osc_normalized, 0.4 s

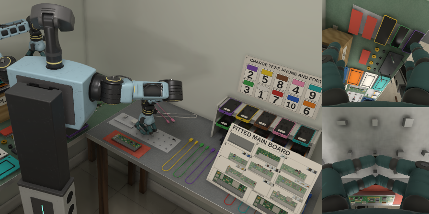R 415 -290 861, -8 3 -100, -34 -94 0, 0, tips 19 -7 109, 19 8 109, -19 7 109, -19 -7 108. L 418 320 1177, 0 0 -100, 0 -100 0, 112, tips 19 66 131, 19 -66 131, -19 -66 131, -19 66 131. Base. Camera -1015 -670 1982, 83 18 -53, 25 -96 7

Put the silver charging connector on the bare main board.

[-0.269, 0.005, 0.105, 0.000, 0.000, 0.000, 1.00, 0.000, 0.000, 0.000, 0.000, 0.000, 0.000, 0.000, 0.000, 0.000, 0.000, 0.000, 0.000, 0.000, 0.000, 0.000, 0.000, 0.000, 0.000, -1.00, 0.000, 0.000, 0.000, 0.000, 0.000, 0.000, 0.000, 0.000, 0.000, 0.000, 0.000, 0.000, 0.000, 0.000, 0.000]
